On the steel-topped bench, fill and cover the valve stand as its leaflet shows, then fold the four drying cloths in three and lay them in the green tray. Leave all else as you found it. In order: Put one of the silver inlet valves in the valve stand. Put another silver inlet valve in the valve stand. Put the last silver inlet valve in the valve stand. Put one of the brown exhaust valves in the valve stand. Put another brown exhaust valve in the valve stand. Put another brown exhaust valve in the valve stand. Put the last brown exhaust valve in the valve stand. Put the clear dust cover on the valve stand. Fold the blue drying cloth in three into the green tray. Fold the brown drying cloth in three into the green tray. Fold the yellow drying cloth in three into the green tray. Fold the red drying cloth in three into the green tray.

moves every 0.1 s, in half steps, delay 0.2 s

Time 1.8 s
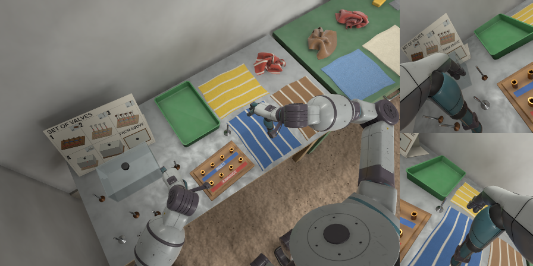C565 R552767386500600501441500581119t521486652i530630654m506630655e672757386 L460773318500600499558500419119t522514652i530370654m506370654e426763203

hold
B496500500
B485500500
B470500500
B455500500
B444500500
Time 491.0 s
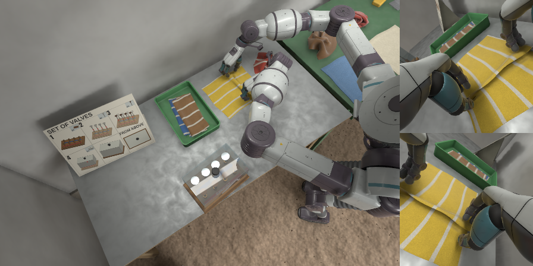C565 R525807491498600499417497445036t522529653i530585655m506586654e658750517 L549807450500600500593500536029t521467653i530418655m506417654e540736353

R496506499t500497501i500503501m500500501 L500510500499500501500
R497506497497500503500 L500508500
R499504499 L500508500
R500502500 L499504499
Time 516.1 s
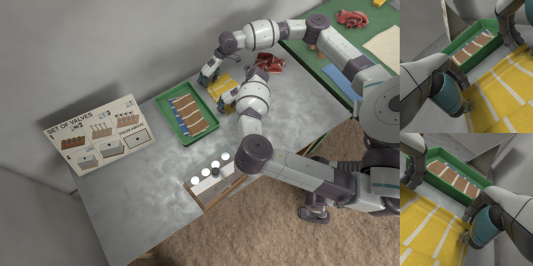C565 R494804472494600496416493446028t522534653i530582654m506582654e628752509 L518808432492600496593508536033t521469653i530415655m506415655e533725334

R500496500 L501498501
R503492503 L504492501
R508484506501500499500 L510482504500500497500
R514480511 L514476506
R518478513501500499500 L518474510
R521482516500498497500 L523478511500498497500
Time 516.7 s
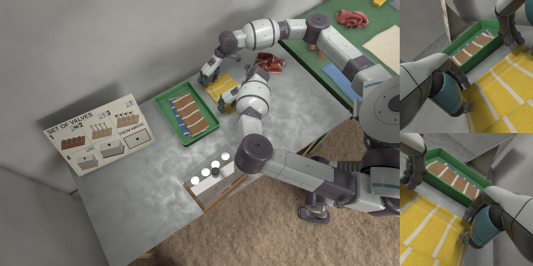C565 R495802473495600497416494446027t522534653i530582654m506582654e629751509 L519805433493600497593507536032t521468653i530416655m506416655e534724335

R524484518501498496500 L525482514501498496500
R526488520 L527486515e507490516
R525492517501500499500 L528490517501500496500
R528496517501498499500 L531494517
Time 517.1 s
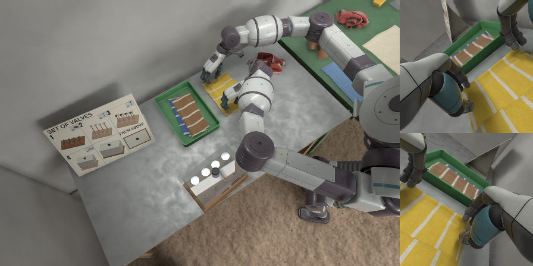C565 R499799476496600497416496445027t522534653i530582654m506582654e633750511 L523801435495600497593505537032t521468653i530416655m506416655e535722337

R528500520503498497500 L528498517501500496500
R526502520 L531504517
R525504517500500497500e521492507 L528506517500498497500e500532514
R527506518500500497500 L531506517500498497500e500546517
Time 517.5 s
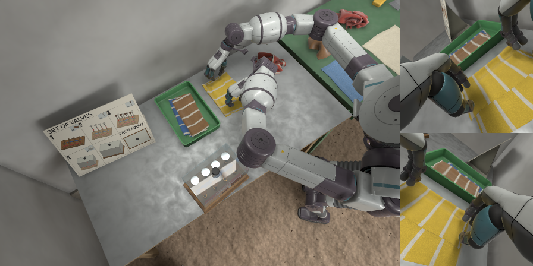C565 R505798480497600499417497444027t522534653i530582654m506582654e638750513 L529800439498600498593503537032t521468653i530416655m506416655e536723340

R527508518 L528508517e503532517
R527512518503500497500 L528510517501500499500
R527512518 L528512517501500499500
R525514517 L530516515
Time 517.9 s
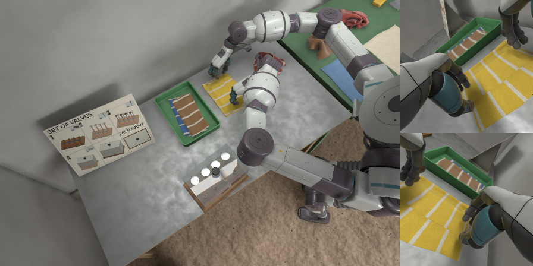C565 R510799483499600499417498444027t522534653i530582654m506582654e643749514 L535801442499600498592502538032t521468653i530416655m506416655e537729344

R523514514 L524516516500500497500
R520514514 L518516513
R516514510499498499500 L516512510
R510510507 L513508507
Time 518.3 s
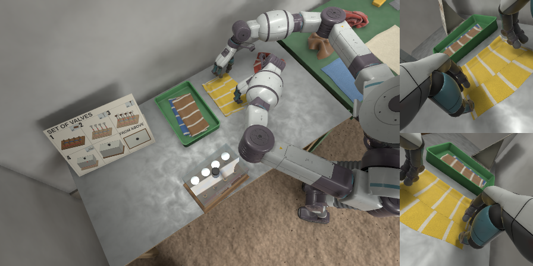C565 R515802487499600500417500444027t522534653i530582654m506582654e647749515 L541804445500600499592500538032t521468653i530416655m506416655e538732348

R507506504 L507504504
hold
R500500500
hold
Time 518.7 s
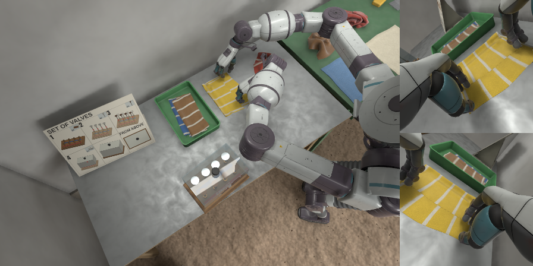C565 R517804488500600500417500444027t522534653i530582654m506582654e649750516 L543806447501600499592500538032t521468653i530416655m506416655e539733349

hold
R500506500 L500508500
R499514499 L500514500
R499518499 L500518500
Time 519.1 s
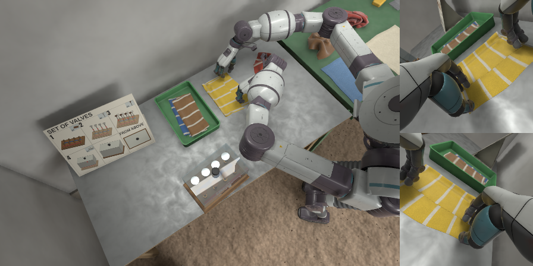C565 R517804488500600500417500444027t522534653i530582654m506582654e648750516 L543806447501600499592500538032t521468653i530416655m506416655e538733349

R497518500 L499516499e497526497
R499514499 L500514500e497532497
R500510500 L500512500e497534497
hold
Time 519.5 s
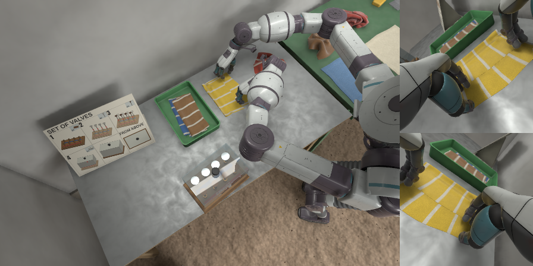C565 R517807488500600500417500444027t522534653i530582654m506582654e648751515 L543809446501600499592500538032t521468653i530416655m506416655e538737349

R500502500
hold
hold
hold
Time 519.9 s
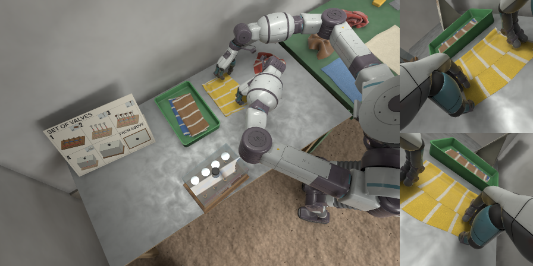C565 R517808488500600500417500444027t522534653i530582654m506582654e648751515 L543810447501600499592500538032t521468653i530416655m506416655e538740349

R500502500 L500502500
R501504501 L500504500
R501508501 L500506500
R500508500 L500506500
R500508500 L500508500
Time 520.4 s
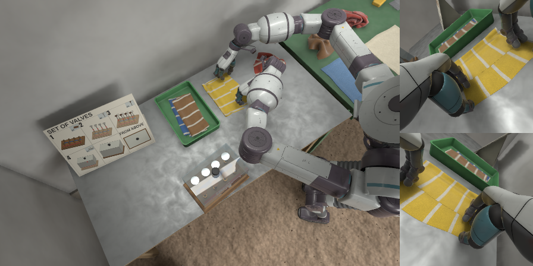C565 R517809488500600500417500444027t522534653i530582654m506582654e648752515 L543811447501600499592500538032t521468653i530416655m506416655e538740349

R500508500 L500508500
R500510500 L500508500
R500510500501500499500i500500501m500501501
hold
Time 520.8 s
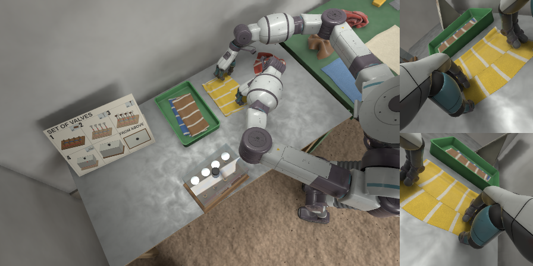C565 R517809488500600500417499444027t521534653i530582654m506581654e648752515 L543811446500600499592500538032t521468653i530416655m506416654e538741349

Lm500499500
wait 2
R499510501500500500500i501501500m500502500
hold
R501510501500500500500i501502500
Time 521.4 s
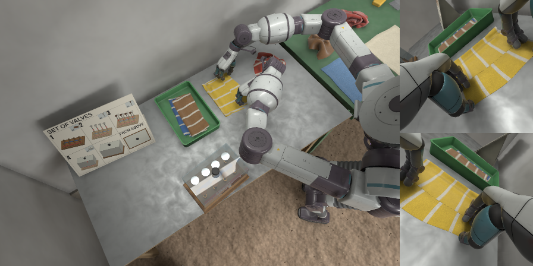C565 R517809488499600500417499444026t521534653i529581655m506581655e648752515 L543811447500600499592500538032t521468653i530416655m506416654e538741349

R501508501 Lt500501500
L500506500
hold
R500510500t500499500m501500500
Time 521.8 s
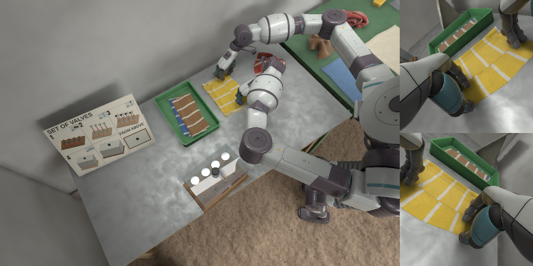C565 R517809488499600500417499444027t521535653i530582654m506583654e648752515 L543811446500600499592500538032t522468653i530416655m506416654e538741349

Ri500501500 Li501500500
hold
Ri499502501 Lm499499501
Rm499500501 Lt499501501
Rt500501500i499500500m499499500 Lt500499501i500502500m500501501
Rt500504500i500497500m499496500 L499508501t500496500i499505500m500505500
Ri500495500m500495500 Lt500494500
Rt500504500 Li499505500m500506500
Rt500505500i500495500m500495500 Lt500495500i500505500m500505500
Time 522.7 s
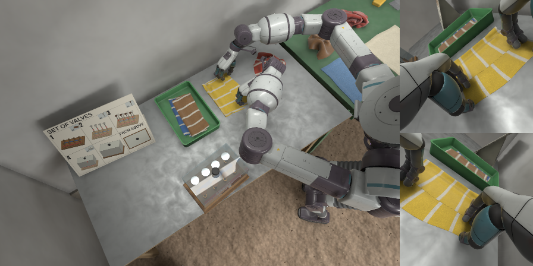C565 R517809488499600500417499444025t521535653i530580654m506580654e648752515 L543811447500600499592500538028t521467654i530419655m506418655e538741349

Ri500495500m500495500 Lt500495500i500505500m500505500
Rt500505500i500495500m500495500 Lt500495500i500506500m500505500
R499510501t500506500i500495500m500495500 Lt500495500i500506500m500505500
Rt500506500i500495500m500495500 L497506500t500494500i500506500m500505500
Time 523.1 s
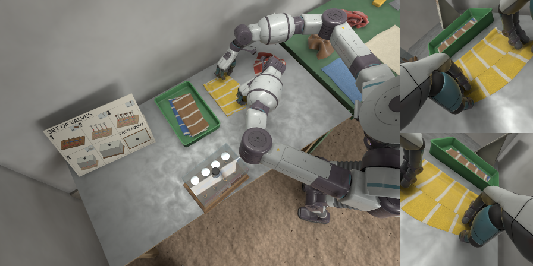C565 R517809488499600500417499444015t521538654i530574655m506574654e648752515 L543811447501600499592500538016t521461654i530424655m505425655e538741349

Rt500507499i500495500m500495500 L497508500t500494500i500506500m500505500
Rt500508499i500495500m500495500 Lt500494500i500506500m500505500
Rt500508499i500494500m500495500 L500508500500500500500t500494500i500506500m500505500
R499508501i500495500m500495500 Lt500494499i500507499m500506499
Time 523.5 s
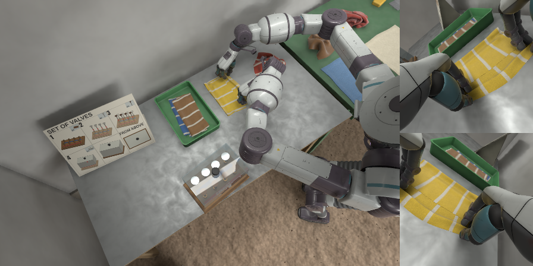C565 R517809488499600500417500444005t521542654i530568655m506568655e648752515 L543811447501600499592500538004t521455654i530431655m506431655e538741349

Rt500506500i500494499m500495500 Lt500493500i500507499m500506500
Rt501508498m500498499 L499508501t500498499m500506499
R500510503t502520494i499487495m501494497 Lt501485495i499511496m501504498
Rt503531488i499478491m501490495 Lt503472490i499519493m501508496
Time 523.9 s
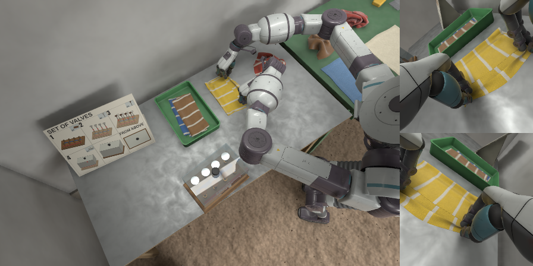C565 R517809488499600500417499444000t521545654i530565656m506563655e648752515 L543811446501600500592500538000t521453655i530434656m505435655e538741348

Rt504534486i499476490m501489495 Lt504463485i499523490m501510494
hold
R499510501
hold
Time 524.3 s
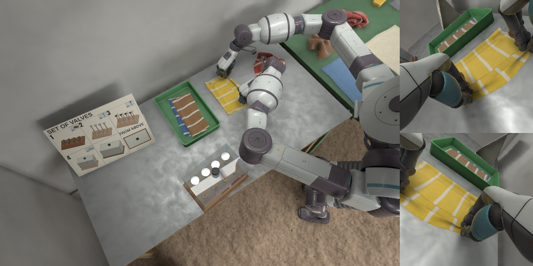C565 R517809488499600500417499444000t520547654i528564655m506561654e648752515 L543811447501600500592500538000t521453655i530435656m505438654e538741349

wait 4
L499508501
R500508500
hold
R500510500
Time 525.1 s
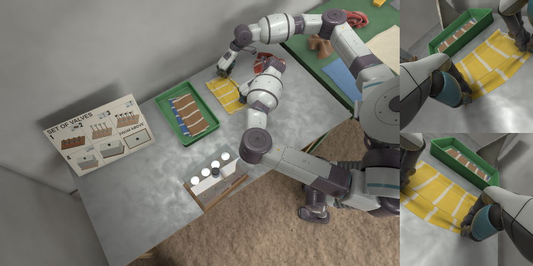C565 R517809488499600500417499444000t520546654i528562655m506561654e648752515 L543811447501600500592500538000t520453654i528435656m505438654e538741349

R500510503i500480491
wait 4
R500504500 L497504500
R500498500 L499498501
R500490500 L499488501
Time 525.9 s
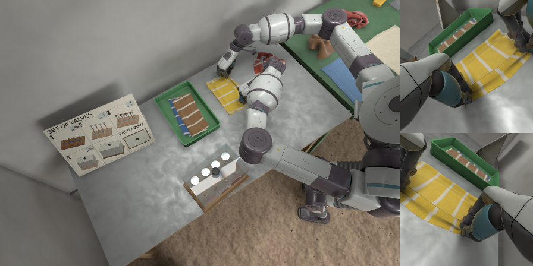C565 R517809487499600500417499444000t520547654i530559654m506561654e649752515 L543811447501600500592500538000t520453654i528435656m505438654e538741349

R500480500 L500480500
R500472500 L500472500
R501470499 L500472500
R500476500 L499474501
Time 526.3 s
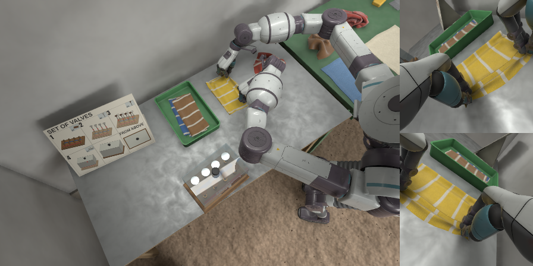C565 R517806487499600500417499444000t520547654i530559654m506561654e649751516 L542808447501600499592500538000t520453654i528435656m505438654e538739349

R500482500 L500482500
L500490500
R500496500 L500498500
hold
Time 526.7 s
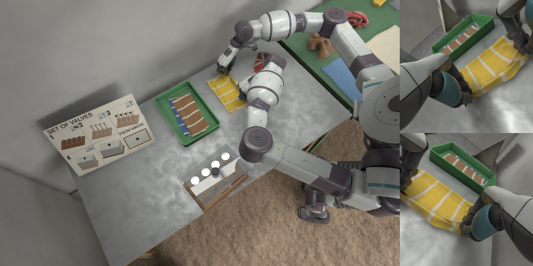C565 R517802487499600500417499444000t520547654i530559654m506561654e649750516 L542804447501600499592500538000t520453654i528435656m505438654e538737348

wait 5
R499496499499500501500 L499496499
R496492496 L496490496500500503500
R493484496 L493484496e499484496
R490478493499500501500 L492480494501500504500e499476493
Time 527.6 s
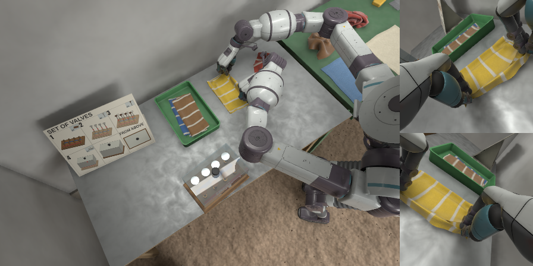C565 R517801487499600499417499444000t520547654i530559654m506561654e649750516 L542803447500600499592500538000t520453654i528435656m505439654e538737348

R489472492 L487472493501500504500e497480492
R486468489497500503500 L484468490500500506500e496480487
R483462486497500503500 L483464489500500506500e496478487
R482456484499500504500 L482458487501500507500e496472484
